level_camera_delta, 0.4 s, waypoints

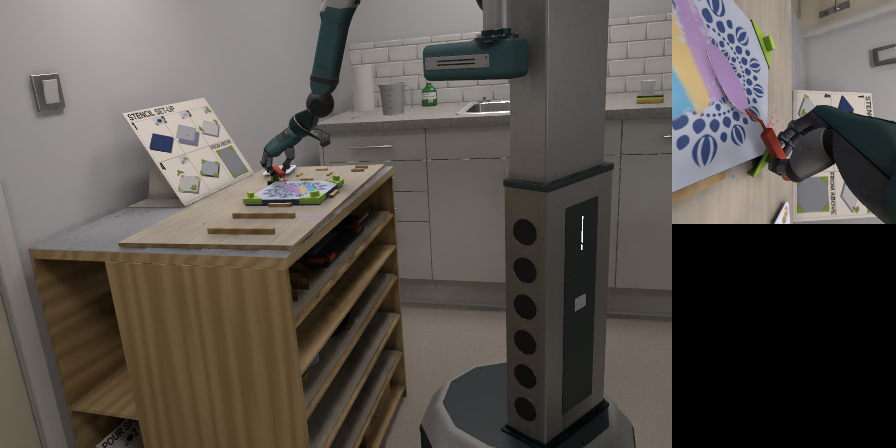R -194 314 1673, -18 83 53, -94 1 -34, 13, tips 15 32 124, 24 60 125, 6 59 125. Base. Camera 1227, -3 28 96, 100 9 0

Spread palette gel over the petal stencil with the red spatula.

R492464464505489502487t501519494i499494498m499489494 B500500500
